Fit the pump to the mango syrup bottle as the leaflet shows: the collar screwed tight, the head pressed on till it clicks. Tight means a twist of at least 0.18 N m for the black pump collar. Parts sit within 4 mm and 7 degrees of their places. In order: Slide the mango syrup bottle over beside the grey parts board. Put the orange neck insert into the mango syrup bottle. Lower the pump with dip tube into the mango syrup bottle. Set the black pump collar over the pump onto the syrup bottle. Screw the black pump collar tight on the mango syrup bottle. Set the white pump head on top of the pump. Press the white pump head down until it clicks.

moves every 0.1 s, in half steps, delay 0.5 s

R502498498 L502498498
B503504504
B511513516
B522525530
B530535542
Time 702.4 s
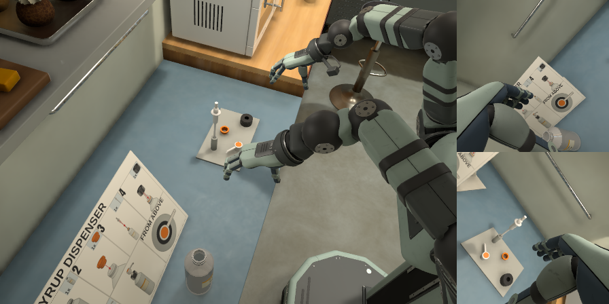C552 R556671446499600500403499523081t513490603i518589604m503590605r489590602e612592391 L523652351500600500598500478080t513510603i518411604m503411605r489410602e581596288

L488506486 B535541547
B534541547
B529535540
B520524529
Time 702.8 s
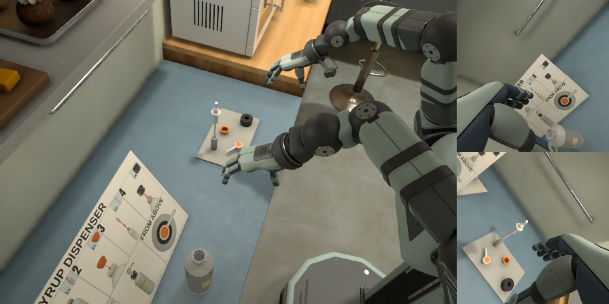C552 R548671439499600499402499519081t513490603i518589604m503590605r489590602e604592386 L519651343499600499598501482080t513510603i518411604m503411605r489410602e578596281

B509511514
hold
hold
R502502506
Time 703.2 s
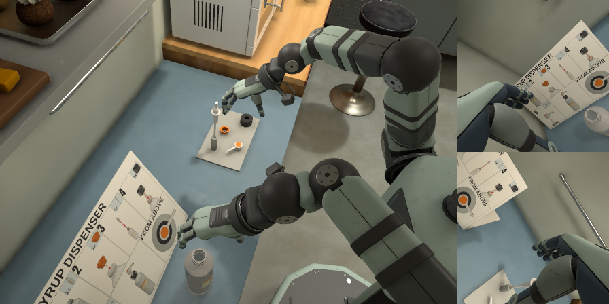C552 R516671409500600501400500505081t513490603i518589604m503590605r489590602e582592366 L500653309501600500600499496080t513510603i518411604m503411605r489410602e569596259

hold
hold
hold
hold
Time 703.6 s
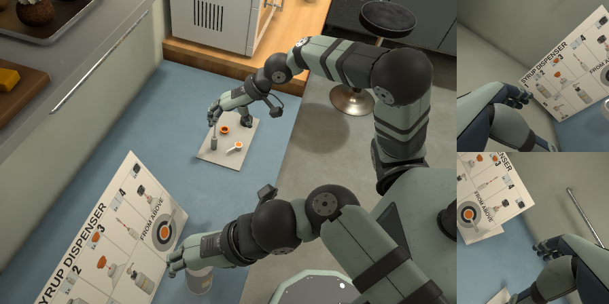C552 R515671405499600500400499503081t513490603i518589604m503590605r489590602e579592362 L501651306500600499600500498080t513510603i518411604m503411605r489410602e569596255

hold
hold
hold
R500496498 L500496498
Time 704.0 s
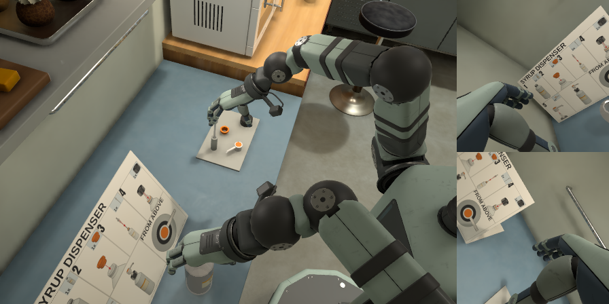C552 R513671404500600500400500503081t513490603i518589604m503590605r489590602e578592362 L499652305500600500600500498080t513510603i518411604m503411605r489410602e568596255

R502482498e498484502 L502484498e498486502
R502464500e498468500 L504466498e498468500
R504454500e498458500 L504454500e498458502
R504456498e498460500 L504454500e498458502
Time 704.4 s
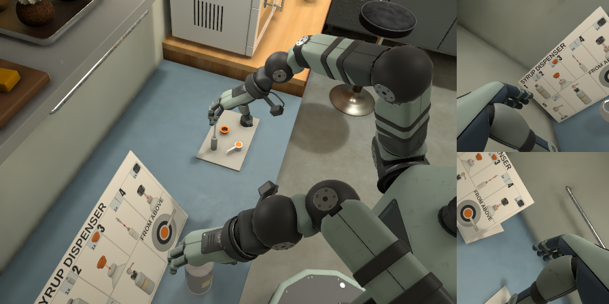C552 R514671405499600500400499503081t513490603i518589604m503590605r489590602e578592362 L500652305500600500600500498080t513510603i518411604m503411605r489410602e569596255

R502462498e494460502 L502462500e496460502
R502476500e492474502 L502478498e494474500
R502494500e494492502 L502494498
hold
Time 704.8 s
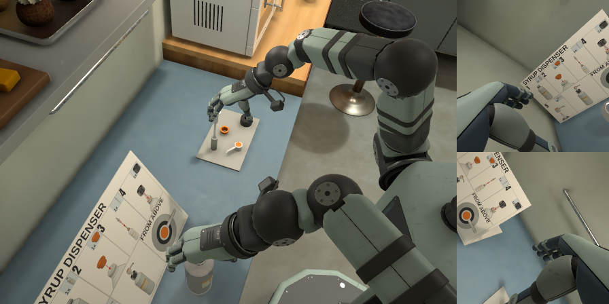C552 R514665405499600500400499503081t513490603i518589604m503590605r489590602e579587362 L500646305500600500600500498080t513510603i518411604m503411605r489410602e569591255

hold
hold
hold
L502498500
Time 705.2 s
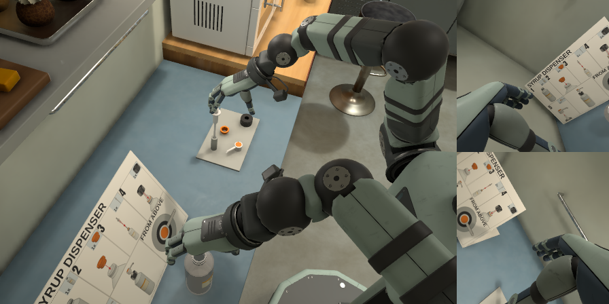C552 R514660405500600500400500503081t513490603i518589604m503590605r489590602e578581362 L500641305500600500600500498080t513510603i518411604m503411605r489410602e568585255

Ri501500500r500491501
Rm501500500r500464495
Ri502500500m502500500r502447473
Rr502458456
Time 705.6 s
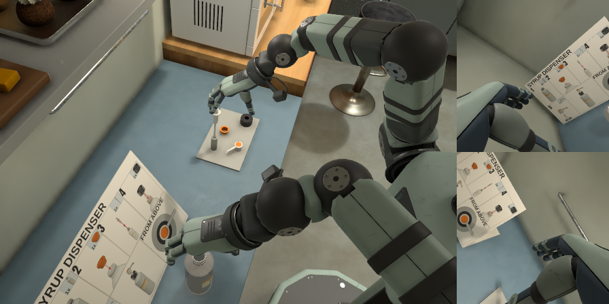C552 R514660405499600500400499503081t513490603i518589604m503590605r489590602e578581362 L500641305500600500600500498080t513510603i518411604m503411605r489410602e569585255

Rr502482464
Rr501497482
Rr500499494
Ri500499501r500500496
R500504486500492500500t500503501i500494501m500496500
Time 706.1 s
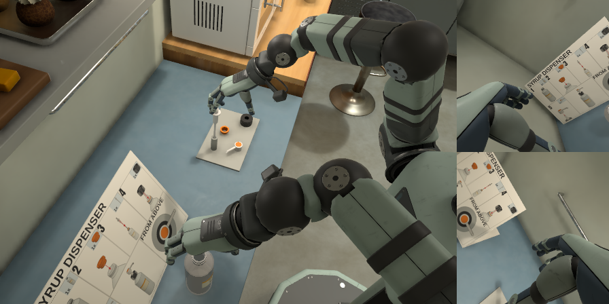C552 R514660405500600500400500503081t513490603i519589604m505590605r490542586e578581362 L500641305500600500600500498080t513510603i518411604m503411605r489410602e569585255

R494512464500478500500t500507501i500490501m500493500
R489522440500462500500t500510501i500490500m500490500
R485530420500448500500t500511500i500493499m500490500
R483536408500440500500t500504500i500500499m500495500
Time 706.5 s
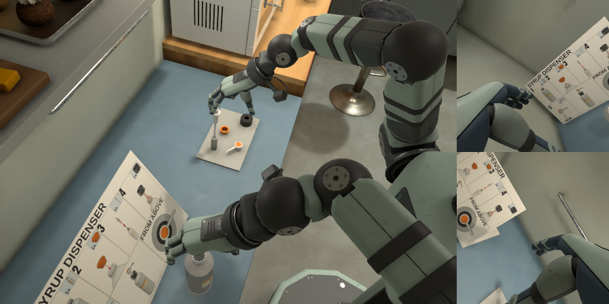C552 R514660405500600500400500503081t513489603i520589604m505590605r492533558e578581362 L500641305500600500600500498080t513510603i518411604m503411605r489410602e569585255

R481538402500436500500t500504500i500499500m500495500
R481538400498436500500t500507500i500496500r500500499
R481540398498436500500t501523499i500488500m500490499r500500498
R481540398498434500500t500505500i500498500m500497500r500500499e458528510
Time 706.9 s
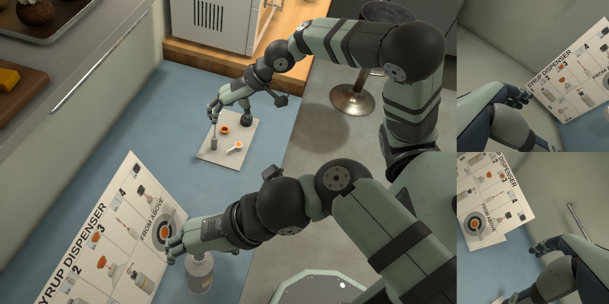C552 R512663396500600500401500483068t513498605i520577606m505581605r491534556e576582363 L500641305500600500600500498080t513510603i518411604m503411605r489410602e569585255

R481538400500434502500t500494500i500504500m500502500r500500501e456532510
R481538400500436502500r500500501
R481540400500436500500
R481540398498436500500
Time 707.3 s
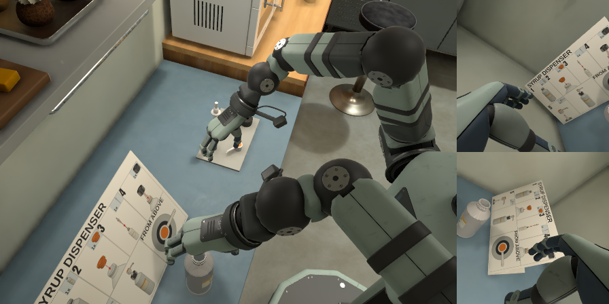C552 R507672375500600500419500441055t513506605i520573606m505574605r491534555e569587363 L500641305500600500600500498080t513510603i518411604m503411605r489410602e569585255

R481538400498436500500e446560505
R483538406500438500500e446568505
R483536416500444500500
R489536436500454502500
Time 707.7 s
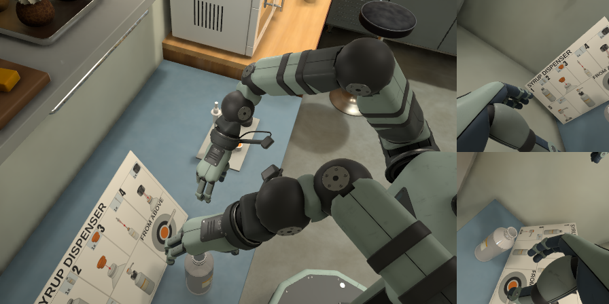C552 R503680354500600500456500410056t513506605i520574606m505574605r491534555e559595363 L500641305500600500600500498080t513510603i518411604m503411605r489410602e569585255

R494532466498466502500
R500522490498480500500
hold
R504500502
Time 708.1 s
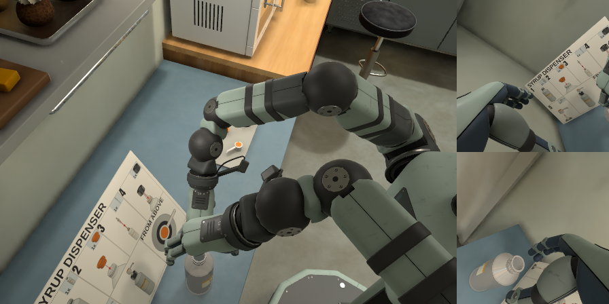C552 R499689333500600500500500400057t513505605i520575606m505574605r491534555e548608363 L500641305500600500600500498080t513510603i518411604m503411605r489410602e569585255

hold
hold
hold
hold
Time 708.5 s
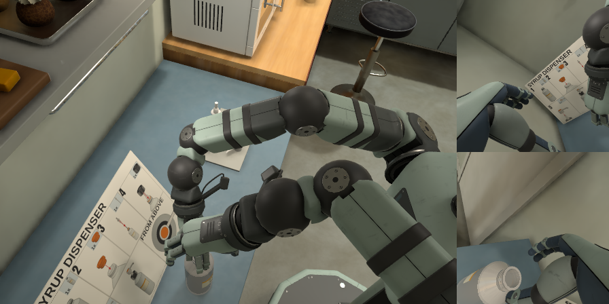C552 R497695327500600500522500402057t513505605i520575606m505574605r491534555e543617363 L500641305500600500600500498080t513510603i518411604m503411605r489410602e569585255

R504498500
hold
hold
R504500500i500501500
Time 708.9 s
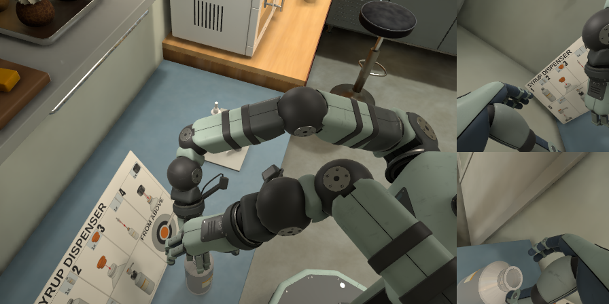C552 R497695327500600500522500402057t513505605i520575606m505574605r491534555e544617363 L500641305500600500600500498080t513510603i518411604m503411605r489410602e569585255

R504512504t500503500i500497500m500496500
R504524506t500505500i500496500m500495500
R502528504m500495500
R502528502t500504500i500496500m500495500
R502526502t500504500i500496500m500495500
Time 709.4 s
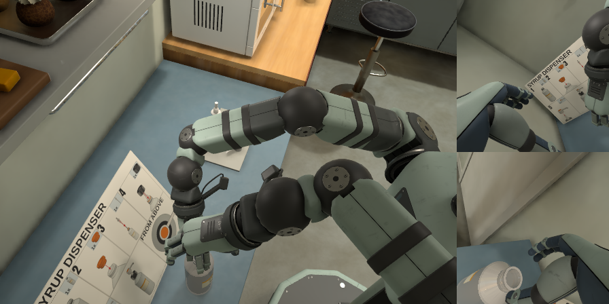C552 R497695327500600500522500402058t513505605i520575606m505574605r491534555e544617363 L500641305500600500600500498080t513510603i518411604m503411605r489410602e569585255

R504522500t500504500i500496500m500495500
R504512500t500504500i500495500m500495500
Rt500504500i500495500m500495500
Rt499504500i500495500m500495500
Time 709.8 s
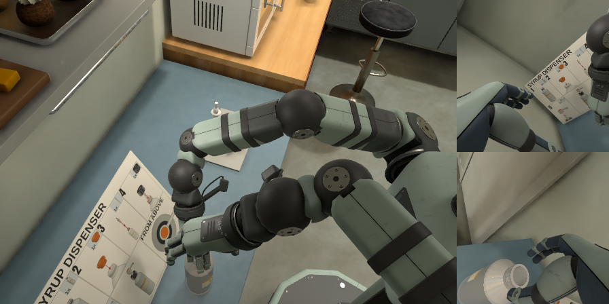C552 R497699327500600500522500402049t513509605i520571606m505569605r491534555e542619363 L500641305500600500600500498080t513510603i518411604m503411605r489410602e569585255

Rt499504500i500494500m500495500
Rt500504500i500494500m500495500
Rt500500499i500494500m501500500
Ri500494500m500501500
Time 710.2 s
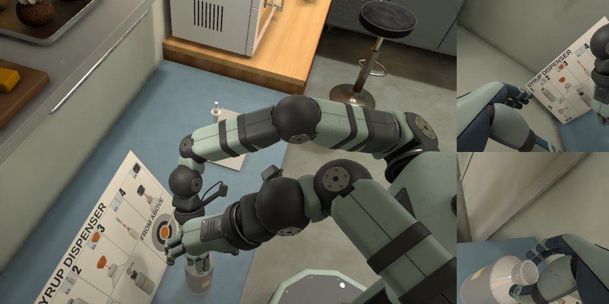C552 R497703327500600500522500402038t513513605i520566606m505563605r491534555e542621363 L500641305500600500600500498080t513510603i518411604m503411605r489410602e569585255

Rt500505499i500498499m500497499
Rt501514498i499495498m500493498r500500498
Rt501516497i499495498m500493498
Rt501516497i499493498m500492498r500500497
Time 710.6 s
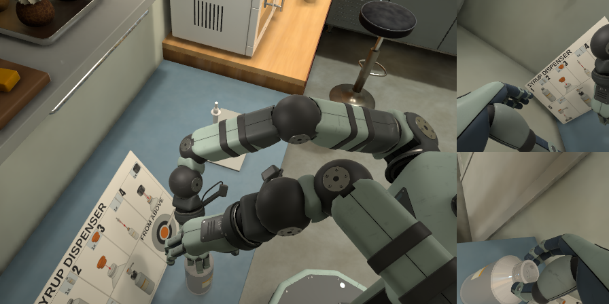C552 R497703327500600500522500402030t513516605i520559606m505559606r491534555e542621363 L500641305500600500600500498080t513510603i518411604m503411605r489410602e569585255

Rt501516496i499492498m499492497
Rr500500498
R504496502r500500498
R510480510r500500498
R522464522
R542468548t501518496i499491498m500491497r500501498e522448514
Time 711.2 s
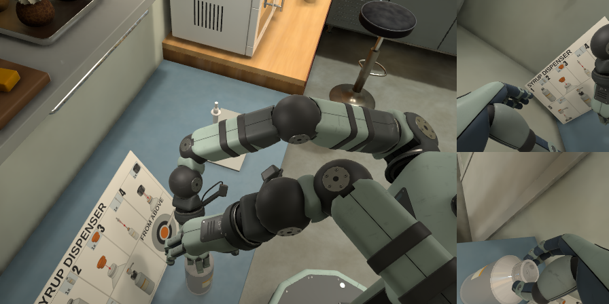C552 R497703327500600500522500402027t513518604i520557605m506558605r491534553e542621363 L500641305500600500600500498080t513510603i518411604m503411605r489410602e569585255

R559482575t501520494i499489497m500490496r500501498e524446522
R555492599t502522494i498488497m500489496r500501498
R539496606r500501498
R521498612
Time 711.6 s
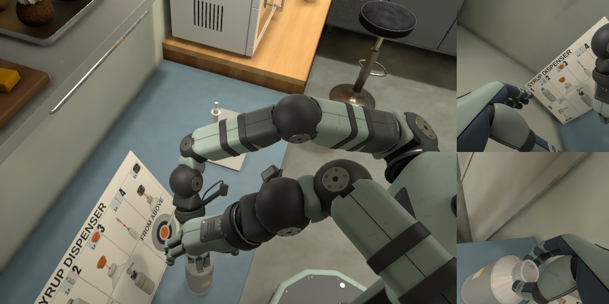C552 R498701329500600500522500402027t513518604i520557605m505558605r492534550e543617363 L500641305500600500600500498080t513510603i518411604m503411605r489410602e569585255

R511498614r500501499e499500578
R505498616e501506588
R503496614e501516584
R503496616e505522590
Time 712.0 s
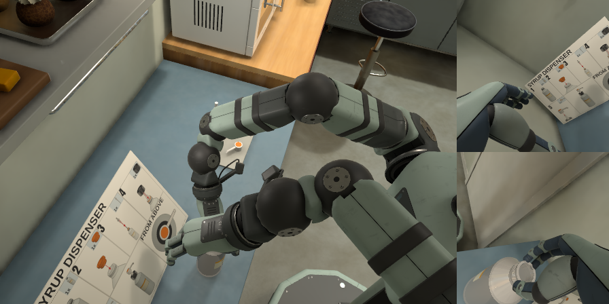C552 R508698345500600500521500402026t512518604i520557605m504558605r491535548e547608369 L500641305500600500600500498080t513510603i518411604m503411605r489410602e569585255

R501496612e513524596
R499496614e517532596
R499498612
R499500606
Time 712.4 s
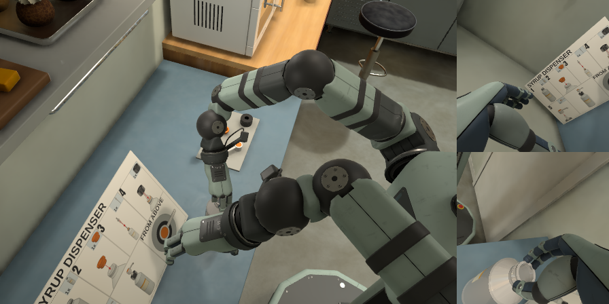C552 R510698370500600499522499402026t512518604i520557606m504558605r491536547e547609385 L500641305500600500600500498080t513510603i518411604m503411605r489410602e569585255

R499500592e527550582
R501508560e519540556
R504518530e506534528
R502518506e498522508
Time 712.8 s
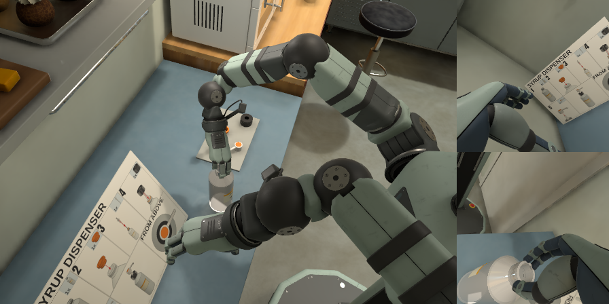C552 R509698394500600500522500402026t513518604i520557606m504558605r491536547e551615405 L500641305500600500600500498080t513510603i518411604m503411605r489410602e569585255

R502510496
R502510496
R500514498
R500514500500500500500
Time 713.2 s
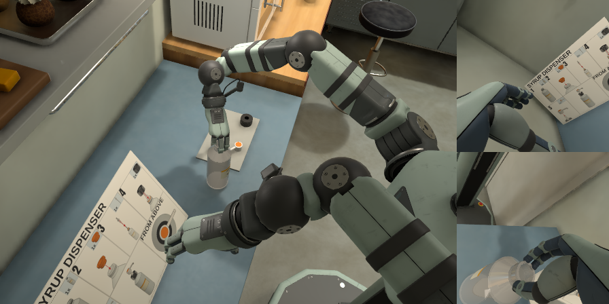C552 R509700412500600500521500402026t513518604i520557606m504558605r491536547e554624417 L500641306500600500600500498080t513510603i518411604m503411605r489410602e569585254

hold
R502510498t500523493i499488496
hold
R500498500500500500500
